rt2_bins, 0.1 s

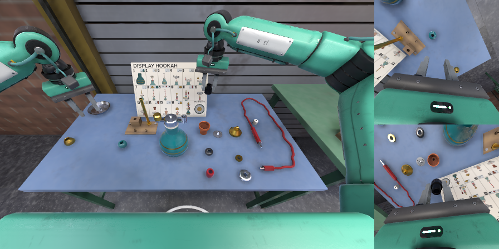R 602 -90 252, 0 1 -100, 20 98 1, 29. L 480 363 236, 0 0 -100, -64 77 0, 40. Base. Head 0 48. Camera 133 1 543, 67 0 -75, 0 -100 0

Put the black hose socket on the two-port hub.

0 121 134 131 128 128 152 255 128 128 128 128 128 128 163 128 128 128 128 128
